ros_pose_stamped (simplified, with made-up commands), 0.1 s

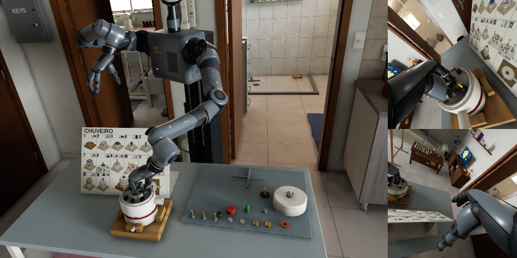R 505 24 1291, 0 0 -100, 100 0 0, 96, tips 17 -13 122, 29 106 123, 6 107 125, -18 107 121. L 659 371 991, 5 -7 -100, -62 78 -8, 0, tips 16 -41 123, 24 -56 124, 6 -55 124, -14 -43 56. Camera 1138 1142 1717, -63 -61 -48, -66 74 -8
right_pose: {position: {x: 0.5050, y: 0.0243, z: 1.2907}, orientation: {x: 0.707, y: 0.707, z: 0.000, w: 0.000}}
right_gripper: {position: 0.0960}
right_thumb: {thumb_x: 0.0169, thumb_y: -0.0126, thumb_z: 0.1220}
right_index: {index_x: 0.0291, index_y: 0.1060, index_z: 0.1235}
right_middle: {middle_x: 0.0056, middle_y: 0.1069, middle_z: 0.1246}
right_ring: {ring_x: -0.0180, ring_y: 0.1068, ring_z: 0.1211}
left_pose: {position: {x: 0.6594, y: 0.3710, z: 0.9910}, orientation: {x: -0.330, y: 0.943, z: -0.039, w: 0.011}}
left_gripper: {position: 0.0000}
left_thumb: {thumb_x: 0.0161, thumb_y: -0.0407, thumb_z: 0.1227}
left_index: {index_x: 0.0243, index_y: -0.0562, index_z: 0.1243}
left_middle: {middle_x: 0.0056, middle_y: -0.0555, middle_z: 0.1244}
left_ring: {ring_x: -0.0136, ring_y: -0.0428, ring_z: 0.0560}

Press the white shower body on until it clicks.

right_pose: {position: {x: 0.5048, y: 0.0242, z: 1.2908}, orientation: {x: 0.707, y: 0.707, z: 0.000, w: 0.000}}
left_pose: {position: {x: 0.6597, y: 0.3710, z: 0.9857}, orientation: {x: -0.330, y: 0.943, z: -0.041, w: 0.011}}
left_thumb: {thumb_x: 0.0254, thumb_y: -0.0818, thumb_z: 0.0957}
left_index: {index_x: 0.0223, index_y: -0.0322, index_z: 0.1113}
left_middle: {middle_x: 0.0056, middle_y: -0.0320, middle_z: 0.1096}
left_ring: {ring_x: -0.0135, ring_y: -0.0428, ring_z: 0.0559}
